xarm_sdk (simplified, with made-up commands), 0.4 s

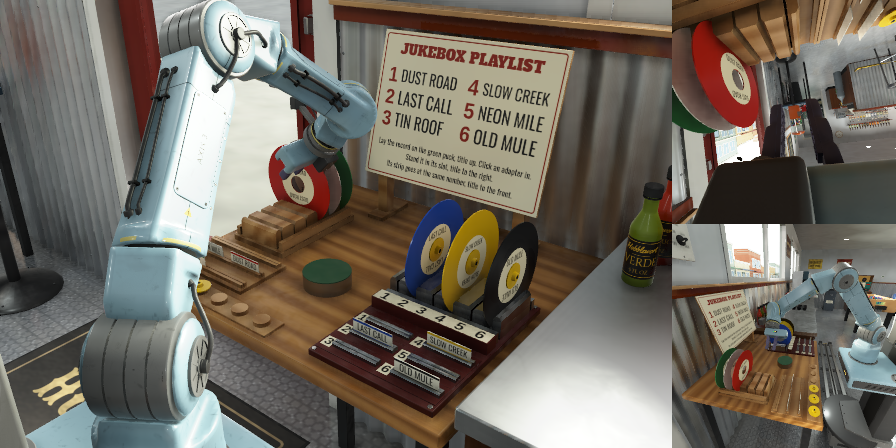R 597 290 181, 0 70 -72, -100 0 0, 22. Base. Camera -249 -561 647, 67 60 -44, 65 -76 -3
arm.set_servo_cartesian([596.8, 290.5, 180.7, 179.8, 44.2, -90.1])
arm.set_gripper_position(260)
base.move(0.0, 0.0, 0.0)

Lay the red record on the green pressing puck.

arm.set_servo_cartesian([639.4, 291.9, 180.5, 179.9, 44.2, -90.1])
base.move(0.0, -0.1, 0.0)
